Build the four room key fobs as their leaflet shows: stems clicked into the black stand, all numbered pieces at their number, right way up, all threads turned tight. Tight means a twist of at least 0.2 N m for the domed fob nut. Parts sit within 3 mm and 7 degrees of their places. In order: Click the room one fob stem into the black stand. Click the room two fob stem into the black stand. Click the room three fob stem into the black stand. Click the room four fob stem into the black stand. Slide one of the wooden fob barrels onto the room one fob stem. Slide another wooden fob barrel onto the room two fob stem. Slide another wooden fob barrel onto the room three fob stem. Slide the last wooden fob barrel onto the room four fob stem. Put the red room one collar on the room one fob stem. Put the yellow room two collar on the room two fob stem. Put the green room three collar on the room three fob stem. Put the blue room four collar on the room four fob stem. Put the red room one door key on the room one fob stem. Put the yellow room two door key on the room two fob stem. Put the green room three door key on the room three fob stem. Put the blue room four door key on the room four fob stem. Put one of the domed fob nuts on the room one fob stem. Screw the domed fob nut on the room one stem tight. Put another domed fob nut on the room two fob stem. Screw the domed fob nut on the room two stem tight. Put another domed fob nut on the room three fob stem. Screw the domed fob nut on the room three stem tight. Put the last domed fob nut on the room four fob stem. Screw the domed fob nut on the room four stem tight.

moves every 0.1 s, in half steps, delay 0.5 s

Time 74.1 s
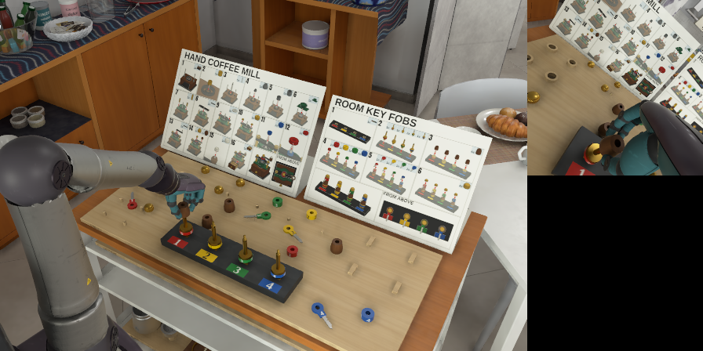C539 R448715484499600502551499586022t515525624i524563626m506562625r490543556l478542551e419613388

R500538496
R500534498
R500528498
R502522498
hold
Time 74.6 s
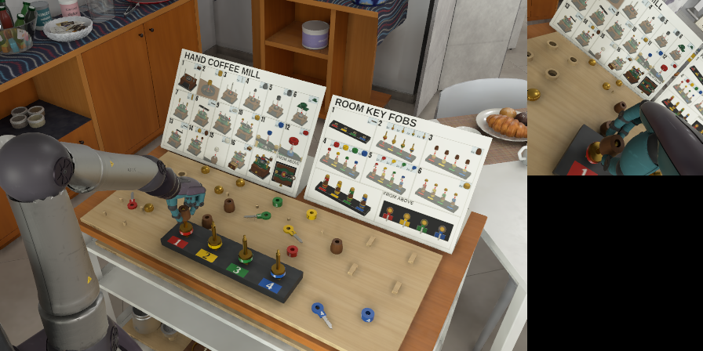C539 R448720484499600502551499586022t515525624i524563626m506562625r490543556l478542551e419614391

hold
hold
hold
Rt501507499i499495499m500499500
Rt501500500i500499500m500499500
